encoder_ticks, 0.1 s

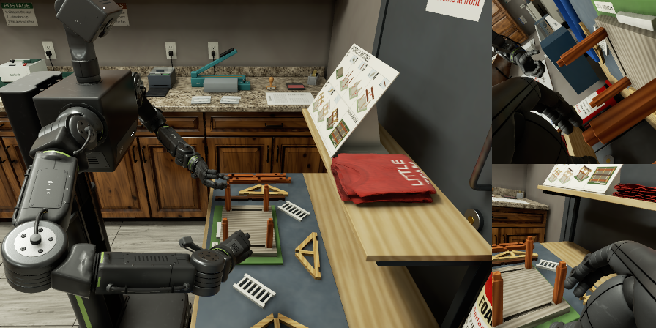R joints 25 76 -44 95 147 -49 -53, 445 -283 209, -14 63 -76, 76 56 33, 34, tips 13 16 105, 20 62 105, 5 63 105, -8 34 56, -18 33 50. L joints -3 51 -46 127 -46 -11 -7, 410 84 166, 98 -13 -17, 13 99 1, 33, tips 12 -18 105, 17 -63 106, 3 -64 106, -8 -34 55, -18 -33 50. Torso joints 749. Base. Camera 481 -918 812, 0 87 -50, 100 0 0
2331,2910,1546,3133,3719,1491,1440,34,13,16,105,20,62,105,5,63,105,-8,34,56,-18,33,50,2014,2623,1526,3490,1521,1918,1970,33,12,-18,105,17,-63,106,3,-64,106,-8,-34,55,-18,-33,50,749,0,0,2048

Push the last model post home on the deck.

2331,2911,1547,3134,3719,1492,1440,34,13,16,105,19,63,105,5,63,105,-8,34,55,-18,33,50,2033,2665,1533,3515,1551,1912,1982,35,12,-17,105,19,-63,105,5,-63,105,-8,-34,56,-18,-33,50,749,0,0,2048
